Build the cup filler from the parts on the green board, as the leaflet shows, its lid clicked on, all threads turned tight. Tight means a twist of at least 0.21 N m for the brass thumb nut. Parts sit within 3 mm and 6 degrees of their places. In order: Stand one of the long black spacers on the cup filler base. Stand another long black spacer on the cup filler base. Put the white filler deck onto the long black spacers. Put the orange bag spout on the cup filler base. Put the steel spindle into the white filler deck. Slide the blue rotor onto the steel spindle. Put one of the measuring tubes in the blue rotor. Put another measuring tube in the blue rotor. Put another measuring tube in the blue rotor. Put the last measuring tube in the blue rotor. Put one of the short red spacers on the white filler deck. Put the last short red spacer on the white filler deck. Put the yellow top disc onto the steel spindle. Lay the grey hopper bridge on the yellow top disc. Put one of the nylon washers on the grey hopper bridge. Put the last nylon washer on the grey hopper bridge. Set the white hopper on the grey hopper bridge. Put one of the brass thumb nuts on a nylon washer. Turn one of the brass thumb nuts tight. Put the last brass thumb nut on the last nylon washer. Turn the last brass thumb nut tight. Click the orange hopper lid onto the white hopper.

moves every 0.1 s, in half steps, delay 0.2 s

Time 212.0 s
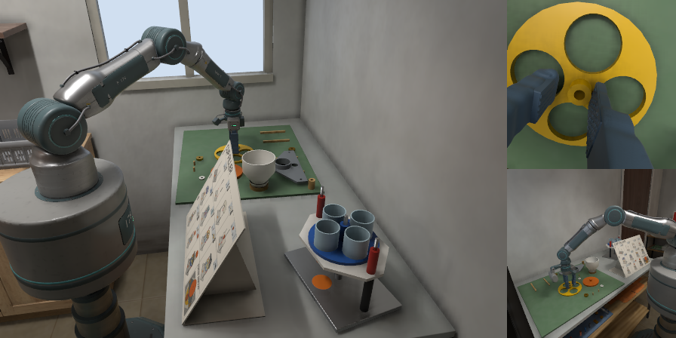C529 R474674608499600500487500599036e428552546

R498498498500500500464
hold
hold
hold
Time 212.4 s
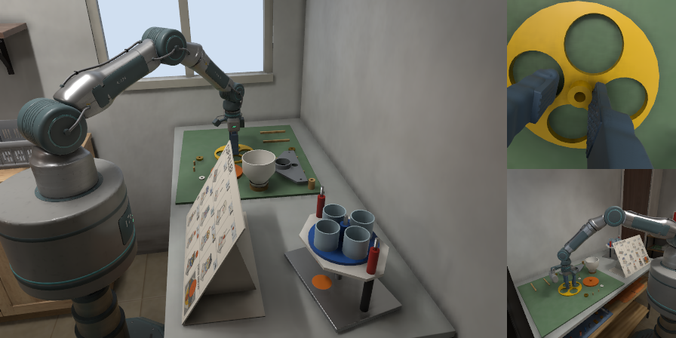C529 R474674608499600500487500599023e428552546

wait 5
R498496500
hold
hold
hold
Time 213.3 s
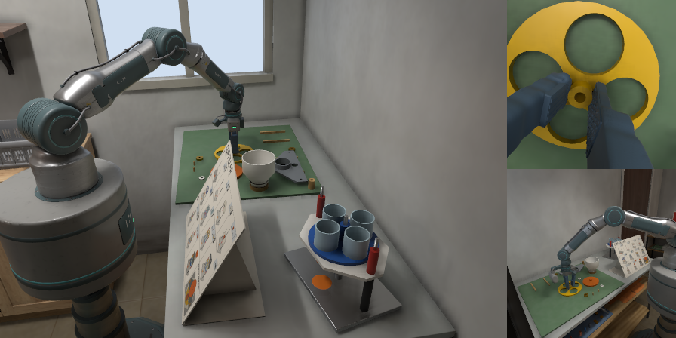C529 R474674608499600500487500599023e428552546

R498472498
R499444496
R502408486500498498500
R508390473
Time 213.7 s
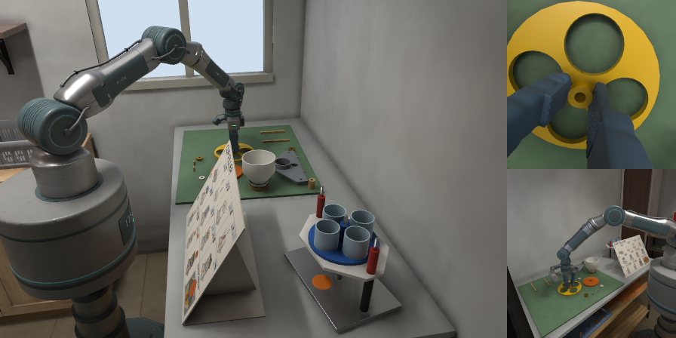C529 R474669608499600500487500599023e427549545

R519386450500498500500
R531396426498498502500
R540412407498496502500
R544428395
